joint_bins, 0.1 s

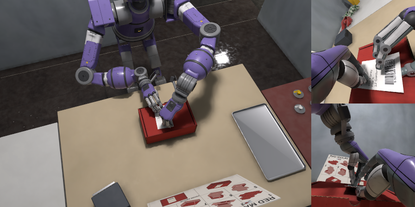R joints 78 34 -75 118 -44 -72 111, 587 -27 907, 84 31 -44, 52 -29 80, 26, tips 14 24 124, 21 64 126, 4 65 125, -12 64 121. L joints 127 19 -95 66 102 -50 -21, 657 -16 894, 9 4 -99, -45 89 -1, 0, tips 11 -45 123, 19 -47 124, 4 -51 125, -12 -51 122. Torso joints 319. Base. Camera 1130 -194 1889, -50 13 -86, 28 96 -2

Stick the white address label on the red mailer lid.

126 132 128 136 127 125 126 64 128 128 128 128 128 128 128 128 128 128 128 128 128 128 128 129 128 128 129 0 128 128 128 129 129 127 128 128 128 128 128 128 128 128 128 128
